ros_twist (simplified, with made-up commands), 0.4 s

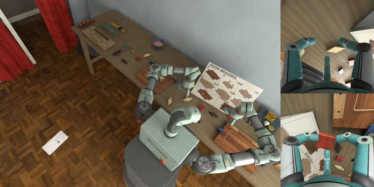R 577 -206 896, 25 9 -96, -82 54 -16, 48, tips 0 -33 136, 27 16 133, -27 15 133. L 516 178 886, -1 1 -100, 98 -22 -2, 70, tips 0 43 146, 37 -22 146, -38 -22 145. Base. Camera -336 -91 1995, 42 38 -83, 71 -70 4

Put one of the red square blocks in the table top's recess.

right_twist: {linear: {x: -0.045, y: -0.153, z: 0.094}, angular: {x: 0.21, y: -0.65, z: 0.12}}
right_gripper: {position: 0.033}
right_thumb: {thumb_x: 0.000, thumb_y: 0.002, thumb_z: 0.000}
right_index: {index_x: -0.002, index_y: -0.002, index_z: -0.002}
right_middle: {middle_x: 0.003, middle_y: -0.001, middle_z: -0.001}
left_twist: {linear: {x: 0.011, y: -0.242, z: -0.013}, angular: {x: -0.01, y: 0.00, z: -0.48}}
left_gripper: {position: 0.070}
left_thumb: {thumb_x: 0.000, thumb_y: 0.000, thumb_z: 0.000}
left_index: {index_x: 0.000, index_y: 0.000, index_z: 0.000}
left_middle: {middle_x: 0.000, middle_y: 0.000, middle_z: 0.000}
cmd_vel: {linear: {x: 0.000, y: 0.000}, angular: {z: 0.000}}
